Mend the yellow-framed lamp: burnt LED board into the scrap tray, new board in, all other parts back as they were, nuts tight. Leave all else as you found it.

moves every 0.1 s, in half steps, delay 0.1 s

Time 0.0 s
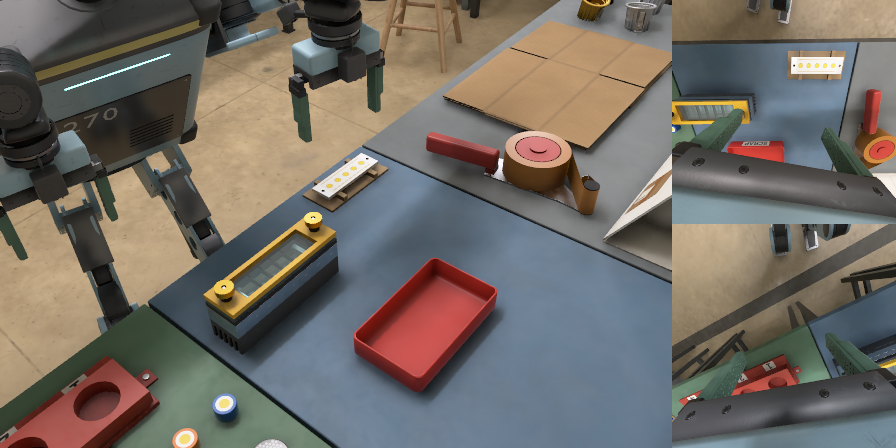C541 R402642414500600501582500558110e332599386 L493630455500600500582500557110e522587525

hold
B499498494
B496492479
B492486461
B490481449
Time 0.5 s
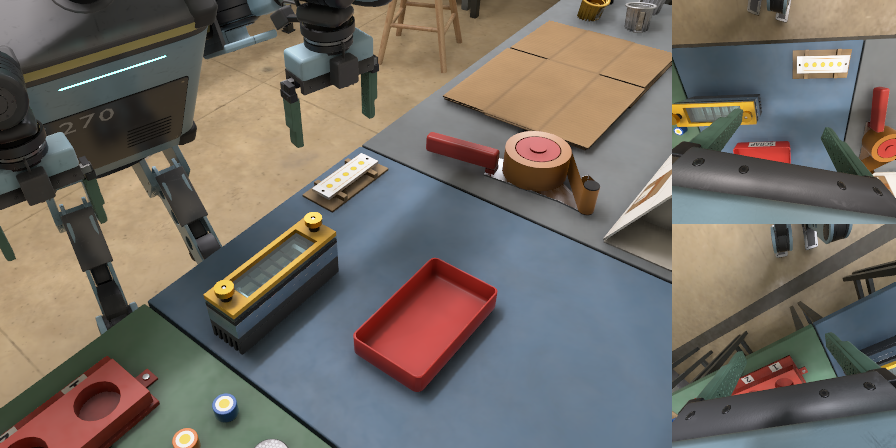C541 R396642413499600500584500554110e327599387 L488631450500600500584500554110e521587521

B490480447
B491483455
B494489471
B498496489
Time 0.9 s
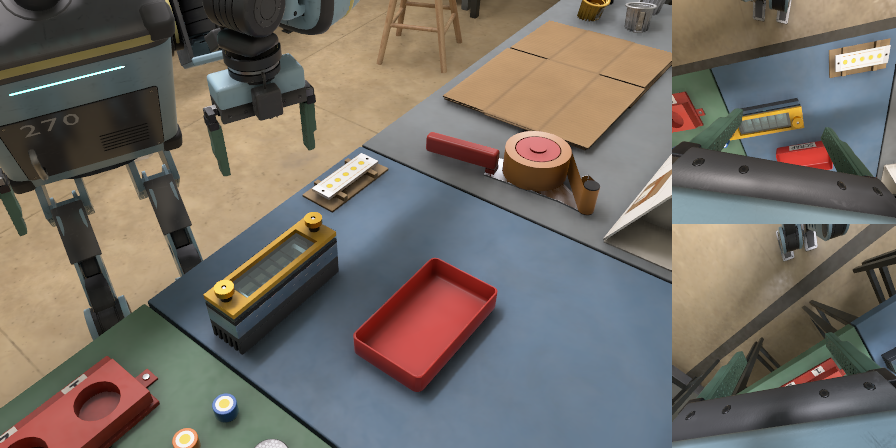C541 R372642411500600501591500542110e298599396 L468630435500600501591500542110e510587499

hold
hold
hold
hold
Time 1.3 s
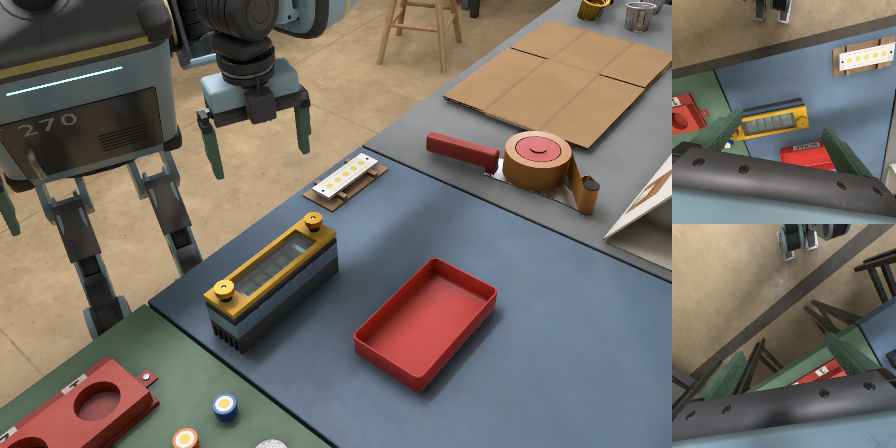C541 R369642412500600501591500541110e295599397 L467630434500600500592500540110e509587497

hold
hold
L504496499500504500500
L511496498500510500500
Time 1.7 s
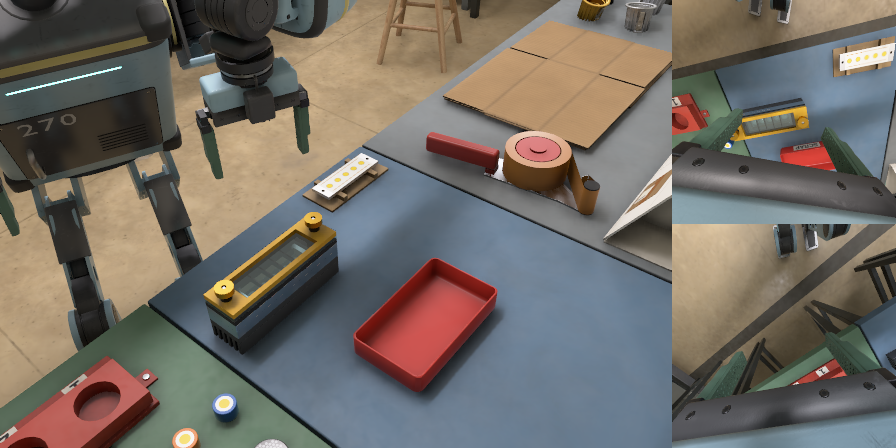C541 R369642412500600501591500541110e295599397 L466630434500600500592500540110e509587497

L528516495500516500500
L546544493500522500460
L557560491500526500460
L557560491500526500460
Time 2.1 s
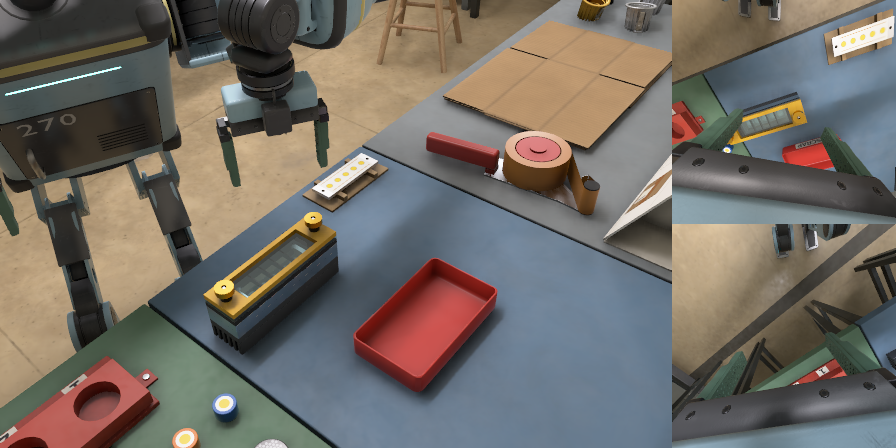C541 R369642412500600501591500541110e295599397 L474636432500600500596500526101e511590498

L542546494500520500460
L525530495499512498465
L511514498
hold
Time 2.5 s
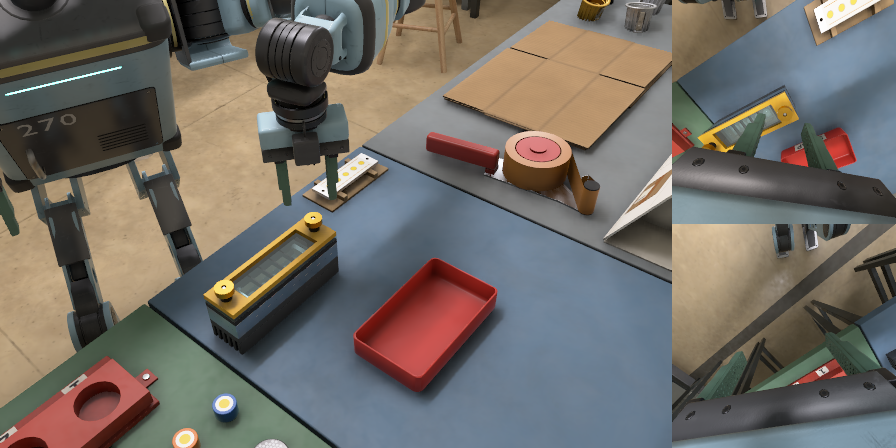C541 R369642412500600501591500541110e295599397 L481644431500600500599500514051e514597501

L500498500500500500500
hold
L500502500
L500512500500506500500e500500500
L502526499500510500500e502504503
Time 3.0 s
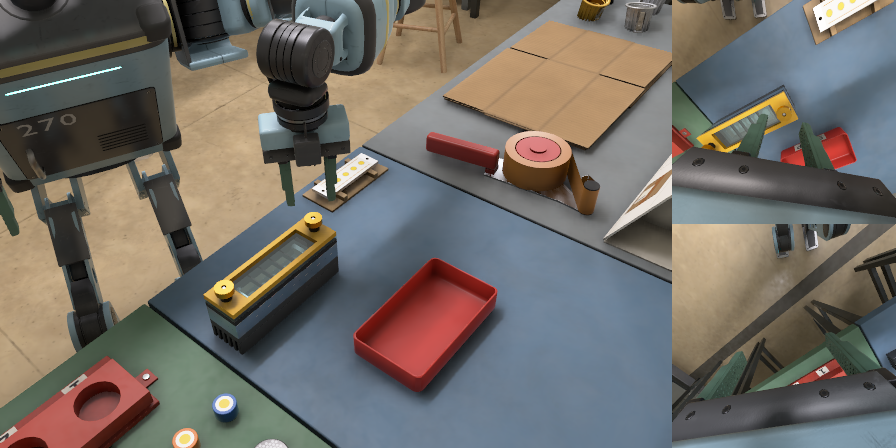C541 R369642412500600501591500541110e295599397 L482645431500600500599500513045e514597501

L502536499500508500500
L500544500500506500500
L500536500
L500524500
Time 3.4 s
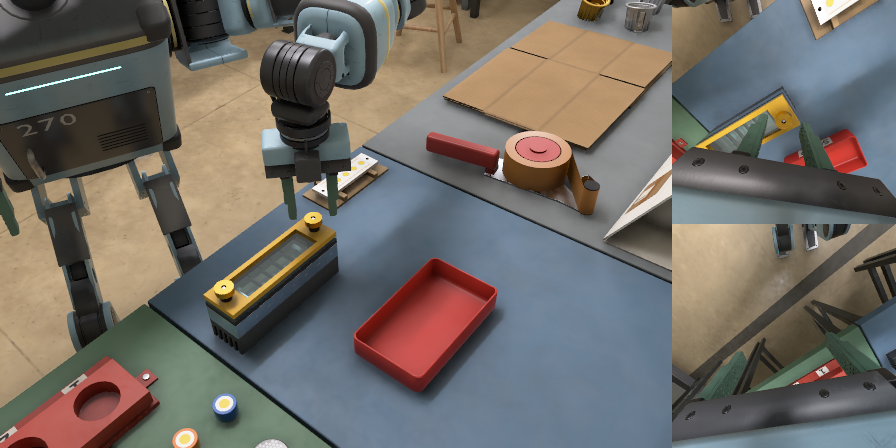C541 R369642412500600501591500541110e295599397 L482652431500600500600500507045e514600501

L498512501
L500504500
hold
L500500500500500500475
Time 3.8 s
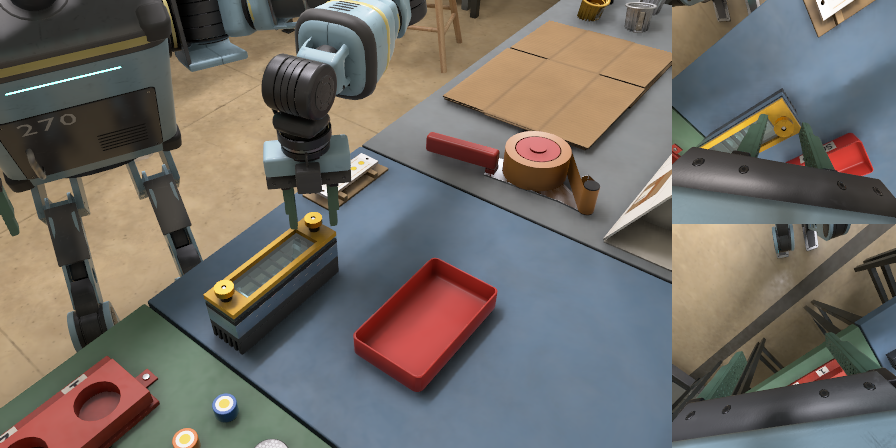C541 R369642412500600501591500541110e295599397 L482656431500600500600500507045e515601501

hold
hold
hold
hold
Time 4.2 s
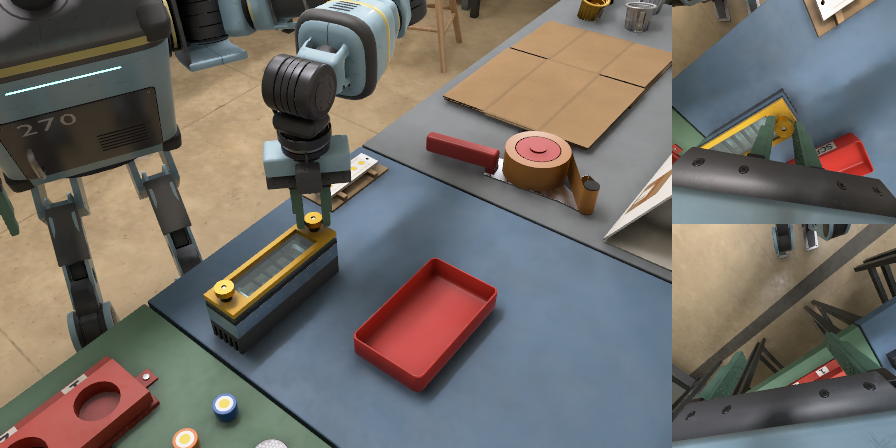C541 R369642412500600501591500541110e295599397 L482656431500600500600500507025e515601501

hold
L500500500500496500493
L500500500500478500504
L500500500500456500500
L500500500500428500500e499492503
L500500500500406500500
